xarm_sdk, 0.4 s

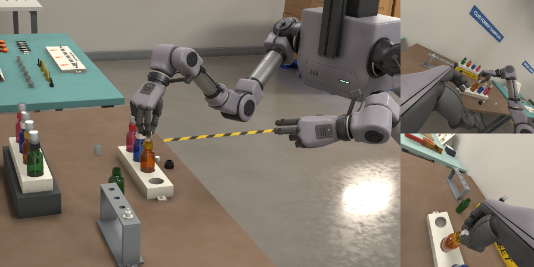R 676 -168 155, 2 0 -100, 94 34 2, 8, tips 15 34 124, 21 58 125, 5 56 126, -12 43 56, -28 40 51. L 501 203 251, -26 -90 -34, -96 28 0, 63, tips 15 -8 124, 24 -85 125, 5 -85 125, -11 -41 66, -27 -38 59. Base. Camera 1725 1181 787, -64 -69 -35, -75 66 5
right.set_servo_cartesian([676.3, -168.1, 155.0, 179.0, 0.5, 110.0])
right.set_gripper_position(69)
right.move_thumb(15.4, 34.2, 124.1)
right.move_index(21.4, 57.6, 125.4)
right.move_middle(5.0, 56.3, 125.7)
right.move_ring(-11.8, 43.1, 56.0)
right.move_little(-27.8, 40.4, 50.8)
left.set_servo_cartesian([500.5, 202.7, 250.7, 179.9, -70.0, -106.0])
left.set_gripper_position(555)
left.move_thumb(14.6, -7.8, 123.9)
left.move_index(24.0, -85.5, 125.1)
left.move_middle(5.0, -85.4, 125.4)
left.move_ring(-11.3, -40.5, 65.9)
left.move_little(-27.1, -37.9, 59.4)
base.move(0.0, 0.0, 0.0)

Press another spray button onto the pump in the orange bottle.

right.set_servo_cartesian([676.8, -168.2, 176.3, 178.9, 0.5, 110.0])
right.set_gripper_position(0)
right.move_thumb(15.4, 44.2, 121.1)
right.move_index(21.4, 52.6, 123.4)
right.move_middle(5.0, 50.8, 123.2)
right.move_ring(-11.7, 43.2, 56.1)
right.move_little(-27.6, 40.6, 50.9)
left.set_servo_cartesian([500.7, 202.9, 251.1, 180.0, -70.0, -106.0])
left.set_gripper_position(558)
left.move_thumb(14.6, -8.6, 123.8)
left.move_index(24.2, -85.5, 125.0)
left.move_middle(5.0, -85.8, 125.3)
left.move_ring(-11.5, -40.7, 65.3)
left.move_little(-27.3, -37.8, 58.8)
